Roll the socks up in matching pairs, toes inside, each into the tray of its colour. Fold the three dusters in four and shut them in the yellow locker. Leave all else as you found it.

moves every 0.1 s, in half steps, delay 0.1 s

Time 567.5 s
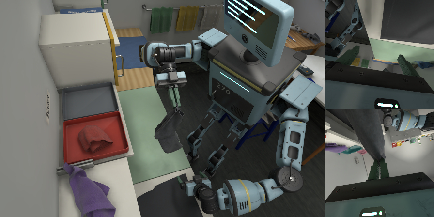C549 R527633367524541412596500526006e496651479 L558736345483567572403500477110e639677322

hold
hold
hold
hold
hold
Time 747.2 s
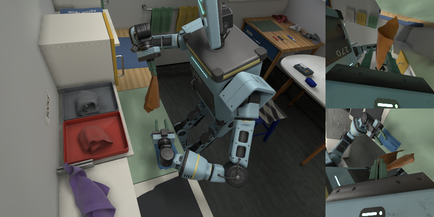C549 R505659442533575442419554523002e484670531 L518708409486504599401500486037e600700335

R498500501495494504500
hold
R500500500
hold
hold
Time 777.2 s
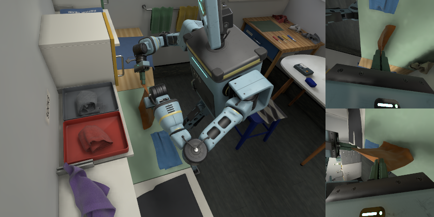C549 R490704474516561422446571545002e524685579 L507705428493592538406507466002e550672344

R488468495485504484500 L491468498499498502500
R486474496485504484500 L489474497499498502500
R484482494485506484500 L488480495499500502500
R483488492482504480500 L486484494499500502500
R481490493477502480500 L484486494499500502500
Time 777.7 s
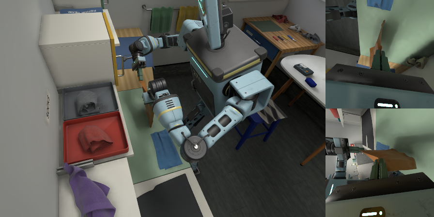C549 R486697473521546414460585536002e524688578 L504698428490593536406504465002e547667344

R477492492477500480500 L481490493499500504500
R474492491477500480500 L479492492
R472492490477500480500 L476494490499500502500
R472494491480502481500e494526473 L477496492499500502500
R482496495488502487500e495512485 L486498494
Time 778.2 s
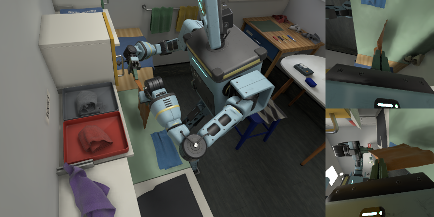C549 R479695470528522406479596516002e524697570 L498695425488593535406501465002e546665345

L495500497
hold
R502502499500500500500
hold
hold
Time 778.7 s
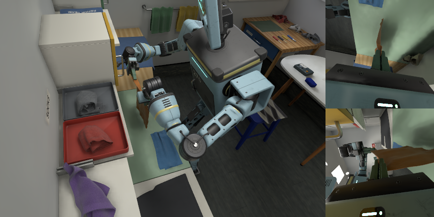C549 R478694470528517406482598513002e523699568 L497695425487593535406500465002e546665345

hold
hold
hold
hold
hold
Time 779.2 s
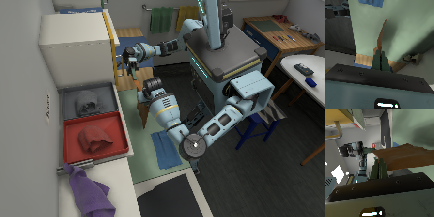C549 R478694470528517406482598513002e523699568 L497695425487593535406500465002e546665345

hold
hold
hold
hold
hold
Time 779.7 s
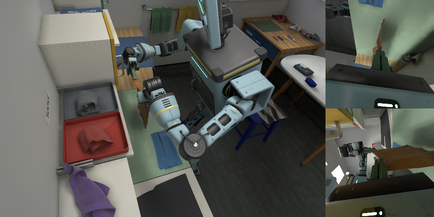C549 R478694470528517406482598513002e523699568 L497695425487593535406500465002e546665345

hold
hold
hold
hold
hold
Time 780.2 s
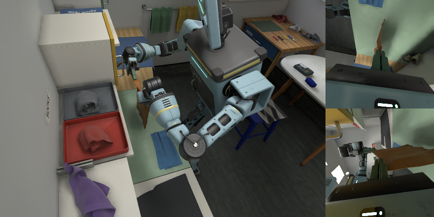C549 R478694470528517406482598513002e523699568 L497695425487593535406500465002e546665345

hold
hold
hold
hold
hold
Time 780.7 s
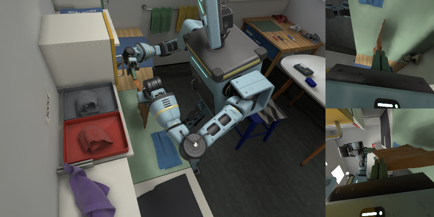C549 R478694470528517406482598513002e523699568 L497695425487593535406500465002e546665345

R501508502 L502504501
R502514501e510516491 L507508502
R506516500499500498500e513520488 L509510502
R509514502e512516492 L509510502
R510510505501500498500e512510499 L509508503
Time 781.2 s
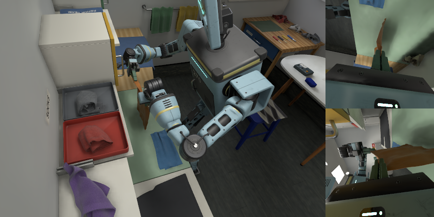C549 R479697470528517406483598512002e525702566 L498697425487593535406500465002e547666345

R512508507e512504505 L514506504
R517506508 L516502506501498498500
R521506506499500498500 L516504506
R521504508 L516506506501500498500
R521504508 L518506505501500496500
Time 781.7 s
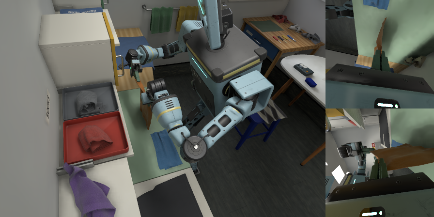C549 R484699472528517406484598513002e529703568 L502698427488593536407502464002e547667344

R521508508502500499500 L519506507501500496500
R521508506 L519508507503500495500
R521508506502500499500 L519510507503500495500
R521510508504500501500e520504504 L521512506501500496500
R521510508e523510499 L521514508501500496500
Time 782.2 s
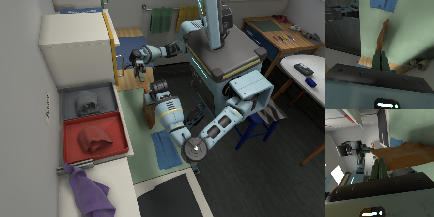C549 R489701474528518406485598514002e534703571 L507700429492592537407506464002e548669344

R519510507502498499500e520510498 L519514507
R512508505e512506499 L512508505501500498500
L504502501
R500500500500500500500
hold
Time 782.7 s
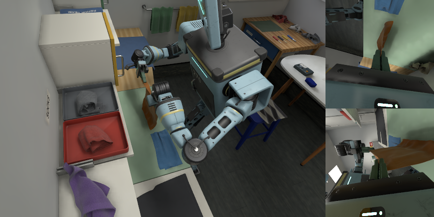C549 R493703475528520406484597516002e539704571 L511703430494592538407509464002e549671344

hold
hold
hold
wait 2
L498498501
R498492499501496496500 L491490497499502502500
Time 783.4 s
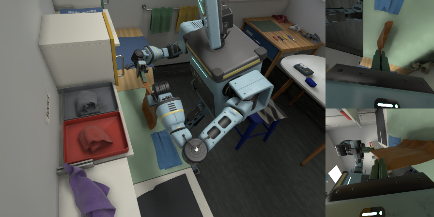C549 R493703475528520406484597516002e539704571 L511703430494592538407509465002e549671344

R493482498500492492500 L483482492499504504500
R491478497499490490500 L479480492499506504500
R490480495499490490500 L477482492499506502500
R490484495499492490500 L475482493499504504500
R489486497499490490500 L474484491499504504500
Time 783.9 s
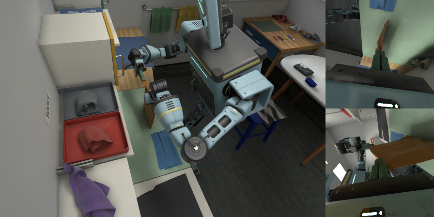C549 R491699474536518408489598515002e532704569 L506699428493593537405506468002e548668344

R489488497499490490500 L474486489497508505500
R486488496499488490500 L470488490498510507500
R486490496499488488500 L469488493498510509500
R486492496500488487500 L468490491498510509500
R484494496501488489500 L466492491498510507500
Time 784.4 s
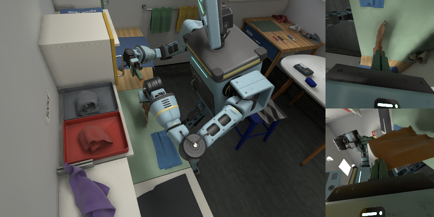C549 R488695473547513413498599513002e524704563 L499695426490593536403500475002e546666345

R484494496499488490500 L466492491498510507500
R489496497 L477494494
hold
hold
L502500499
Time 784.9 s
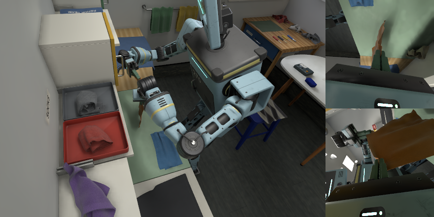C549 R484694472554509417504599513002e519703558 L492694424489593536402495482002e544664347

hold
hold
R501500502
hold
hold
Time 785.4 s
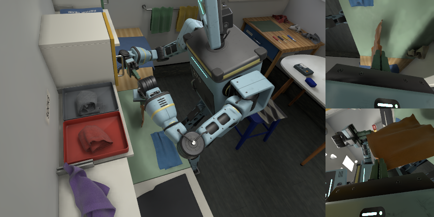C549 R485694472554509417503599513002e519703559 L492694424488593536402495482002e544664347

hold
hold
hold
hold
R506498498 L510516499501498498500
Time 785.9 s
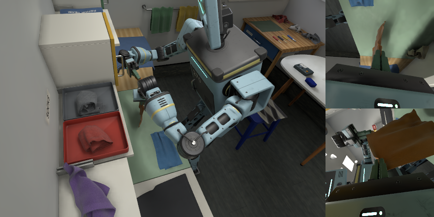C549 R485694472554509417503599513002e519703559 L492694424488593536402495482002e544664347

R510494497499498498500 L521532500501496496500e512512490
R516494497 L528540502500496494500
R521498500 L533538505502496493500
R526508503e516498518 L540536509502496493500
R531514507502498499500e521498521 L545534512502496491500
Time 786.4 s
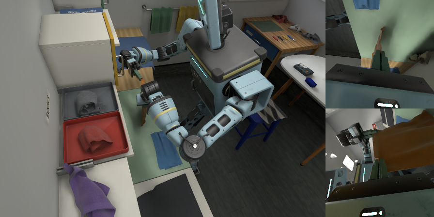C549 R488693472555509417504599513002e521704560 L498701425491593537402499479002e547668345

R538522510502498501500e530502523 L548534513502496491500
R541530511502500501500 L550534514502496491500
R540536515506502505500 L548532515502494491500
R539538518509504508500 L546530515503494491500
R537542518509506508500 L542528517503494491500
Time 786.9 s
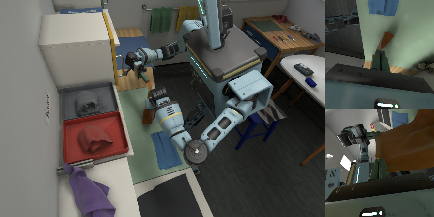C549 R497699474555511417503599515002e529704566 L510710428497592538403507475002e551675343

R533544519511506507500 L538524516502494491500
R520526513 L522514510500496494500
R507508504502500501500 L507504504
hold
L500500500
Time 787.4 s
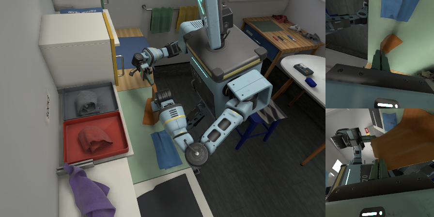C549 R505708478550521416497597522002e537703573 L518716432501592539406514470002e554679344

hold
hold
hold
hold
hold
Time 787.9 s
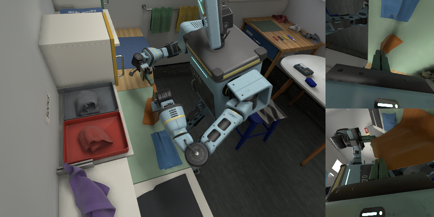C549 R505708478550521416497597522002e537703573 L518716432501592539406514470002e554679344

hold
hold
R511508503503504503500 L502506501502510499500
R525518507506506505500 L507512502501520498500
R531520507507506504500e531484526 L509516503499524498500
R529520508508506506500e529482527 L509514503499524498500
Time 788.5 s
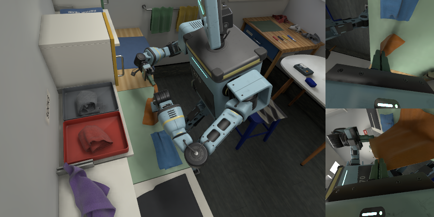C549 R508711479547524415496597525002e540702575 L519717432506592540403515480002e553679344

R529520508508506506500 L509514503501524498500
R529522506507506504500 L509514503501524498500
R529520506507506504500 L511514503499524498500
R529520506508506506500 L511514501499522496500
R529520506508506506500 L509514502501514496500
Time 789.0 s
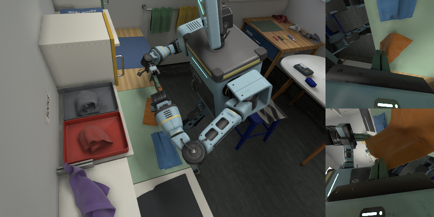C549 R516716481541533415493594533002e549698581 L522721433517591537401517502002e552680347

R529520506508506506500 L509514503501504496500
R526520505508506506500 L509514503499500496500
R528520504507506504500 L509514503499500496500
R528520504507506504500 L509514503499500496500
R528518504508506506500 L511512503499500496500
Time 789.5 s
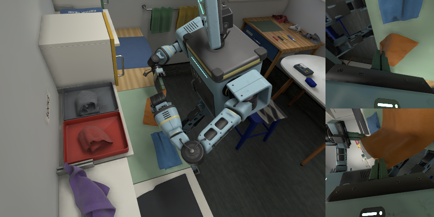C549 R524722483534541415490591540002e558694585 L525725434522591536402521506002e551682348

R528518504508506506500 L511512503501500496500
R524518503506506505500 L511512503501500496500
R515512502503502503500 L506508500
R507504502502500501500
hold
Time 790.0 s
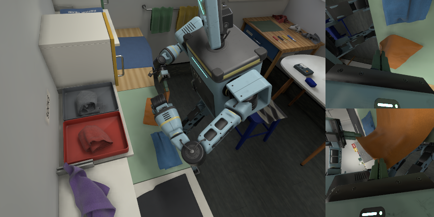C549 R530726484528547416488588545002e565692587 L527728435524590536403524506002e552684349

hold
hold
R494508500502500499500 L496506501499500496500
R488514501504502501500 L492514502499500490500
R482516503504502501500 L490516503499500490500
R480514502504504501500 L488512503499500490500
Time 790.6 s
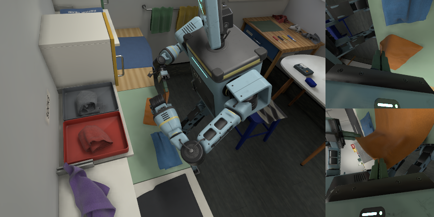C549 R529728484528548417488588547002e564692587 L526730435527589536404527506002e552685350

R478512502507506502500 L482510503499500488500
R474510504509506503500 L478510502498500486500
R470508503511508503500 L474508504498500486500e476494524
R467508501511508503500 L471506502500500485500e476492526
R468508503511508503500 L469506501500500485500
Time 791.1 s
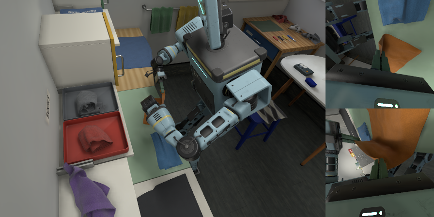C549 R522731484522554419489584553002e561693586 L521733436538586535408539505002e547685356

R468510503511508503500 L470506503500500485500
R470514503509506503500 L471510502498500486500
R470514503510506505500 L473514502498500486500
R471518502512506505500 L473516502498500486500
R473520502511506503500 L473518502499500488500
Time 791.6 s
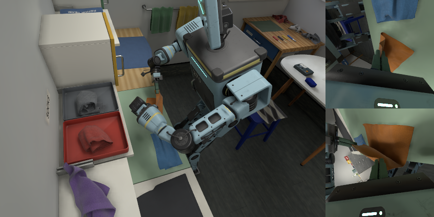C549 R513734485515563424490578562002e555693585 L513735436550580534414551505002e541685365

R474522504509506503500 L473522502500500487500
R476522503510506505500 L478522502499500488500
R484514501 L486514502498500492500
L496504501499500498500
L500500500
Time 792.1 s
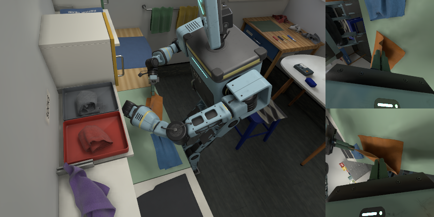C549 R507739485509569429491572569002e551695583 L507740436558574534421561505002e537685375

hold
hold
hold
hold
R492512502504504499500 L489512499
R482522503506510500500 L481522499501500498500
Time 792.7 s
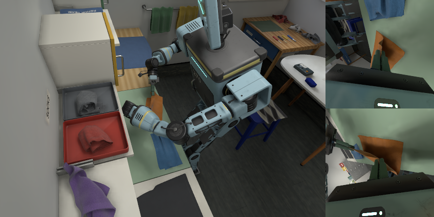C549 R507739485509570429491572569002e552695583 L506740436558574534420560505002e537685375

R480524504506512500500 L480524502
R484524503506512500500 L482522503499500498500
R487522504506510500500 L487520500499500496500
R488520503504508501500 L489518499499500496500
R490518503502508501500 L492516500499500496500
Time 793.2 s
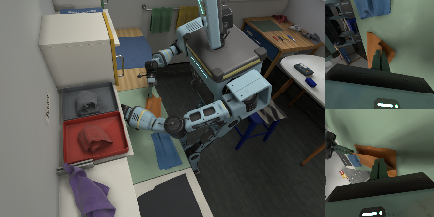C549 R502746486502573432498568573002e552698581 L502746436560572534422563505002e535686384

R494516502502506501500 L494514502
R498510501 L498508501499500498500
hold
L499500498
hold
R500500500500500500510 L498500499500500500506
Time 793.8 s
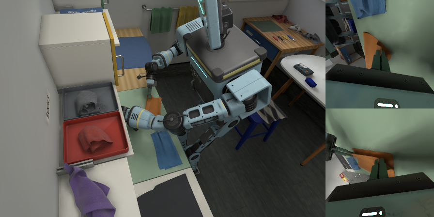C549 R501749486500574433500567574002e553699580 L501749437562571534424564505002e534686389

R500498500500502500506 L498498501
R501498502500502500510 L500494500500500500508
R501496502 L500494500
R501492502500500500510 L498494499500500500507
R501490502 L498492499
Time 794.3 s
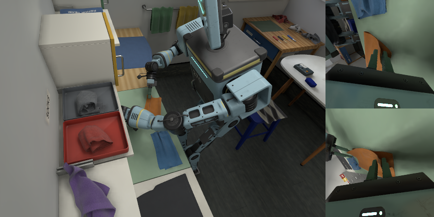C549 R501748487499574433501567574019e553699581 L500748436562571534424564505020e534685389

R499490504500498500505 L496492499502498501505
R501486510 L491494498509488508500
R501482516500500500505 L485492498515478516505
R501478518 L482488497518474520500
R499474519499502498500 L484486496518474520500e532512426
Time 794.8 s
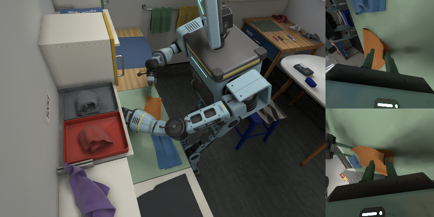C549 R501744490499574433501567574030e553696583 L498745436551573545418557501030e536687381

R496474516500514492500 L490488495515478523500
R494476508500526485504 L494488493511482524504
R493478504499530484500 L499486488509484524500
R488478503499532484500e513508496 L501484483509484524500
R486476502499532484500e508512493 L502482479509484524500
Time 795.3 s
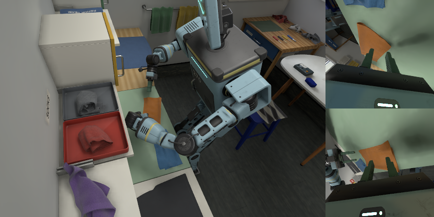C549 R500738493495574433519566573034e555692586 L496742434527575560409540491034e546690362

R485476500499532484504e503512491 L505482475509484522503
R482476497499532482500 L508478471511484522500
R478476496499532484500 L509476468511484524500
R478478496501530483500 L511478466509484524500
R477478494499530484500 L513476465509486522500
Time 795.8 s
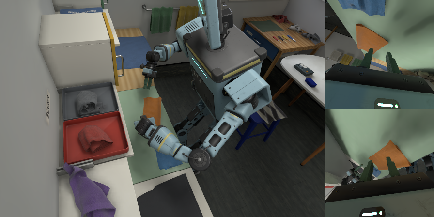C549 R495731492486576436553560560038e555695584 L498736426497572570404518478037e561692346

R484486496499520490500 L508484479504492513500
R496496499501506498503 L502496493501498504503
R498500501500500500500
hold
R500500500
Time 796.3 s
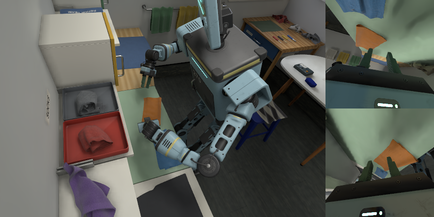C549 R492728492484577438563557553041e553697582 L499733422488569571404510473040e570692340

hold
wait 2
R488500493496514495500 L501496498503496503500
R476500488491528490504 L503492495506494505500
R469500488488534489500e509538468 L504492493506494507500
R467500487488536489503 L505492494506494507500
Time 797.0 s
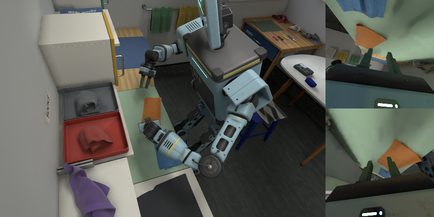C549 R489728491480575437570556544045e553700580 L500732422485568572405509471040e572692339

R466498485491536490500 L507492494506494507500
R466500485491534490500 L504490493508494506503
R464502486488534489500 L506490492507494504500
R464500486488536489505 L506490492506494505500
R464500484490536488500e497538449 L504490493506494507500
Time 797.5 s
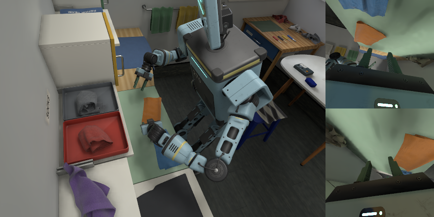C549 R480728487467572439585550512048e553710570 L501730420477562575406506466043e578693336

R462502484491534490500e494536445 L505490490506494507500
R460502485491534490500e492532446 L506490492506494507500
R460504485491534490505e492532444 L506490492506494507500
R461502482489534491500 L506488492508494506500
R459502483488536489500 L508490491508494506500
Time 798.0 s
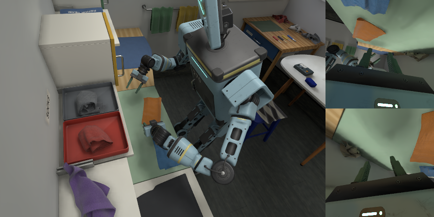C549 R470729482455570445589541479058e552719555 L502727417469556577408502461043e584693334

R459502483488536489500 L507490489506494507500
R458504483490534488506 L507488489506494507500
R457504481491532490500 L507488489507494504500e520492490
R457506481491532492503 L508488491507496504500
R455508482491532490500 L510488491507496504500
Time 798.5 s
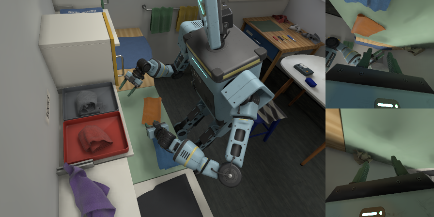C549 R458730477446570454580528447064e547725538 L505724415461549578410500456043e591692331

R454508480491532490503 L510488491509496503500
R451510477491532490500 L509488489509496503500
R451510477489530491504 L511488488507496504500
R451510477489530493500 L511486488507496504500
R449512476491532492503 L511486488507496504500
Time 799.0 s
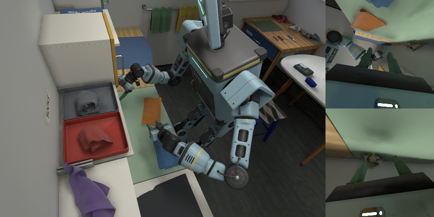C549 R446733471440572465563515423074e540726521 L507720412457541580412500453043e597691330

R448514474491532490500 L512486490508496506500
R447514476491530490503 L513486488510498505500
R446514474491530490500 L513486488509498503500
R451514475491530492500 L511486488507496504500
R470508484494518495500 L506492492
